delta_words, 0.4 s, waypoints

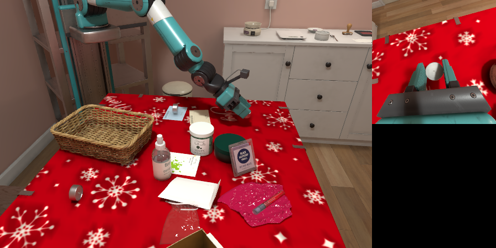R 201 448 850, 76 62 -18, -21 -3 -98, 37. Camera 512, 0 51 86, 100 0 0

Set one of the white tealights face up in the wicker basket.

R left 142 up 36 near 41 tipaway 1 cw 2 tipleft 2 close 5
